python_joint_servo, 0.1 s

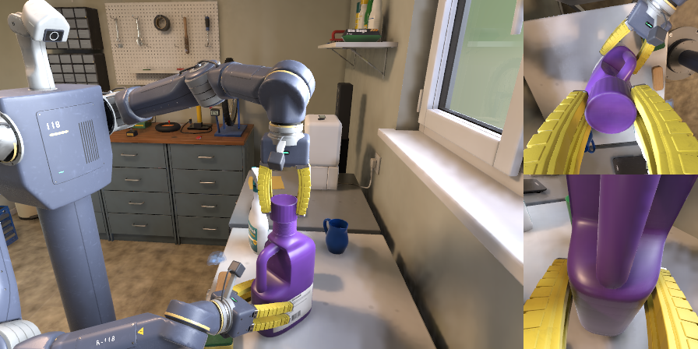R joints 35 24 -31 84 -110 59 -68, 708 -71 73, 40 85 -34, 90 -43 0, 84. L joints 107 -9 -111 37 -96 109 110, 732 -69 315, 0 0 -100, -97 -22 0, 49. Camera 899 -653 620, -32 88 -36, 94 35 0
right.servo_j([0.604, 0.420, -0.545, 1.462, -1.912, 1.027, -1.187])
right.gripper.move(0.084)
left.servo_j([1.866, -0.152, -1.946, 0.640, -1.673, 1.902, 1.919])
left.gripper.move(0.049)

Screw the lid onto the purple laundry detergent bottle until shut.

right.servo_j([0.604, 0.421, -0.545, 1.462, -1.908, 1.029, -1.193])
right.gripper.move(0.075)
left.servo_j([1.873, -0.117, -1.938, 0.700, -1.673, 1.885, 1.948])
left.gripper.move(0.040)
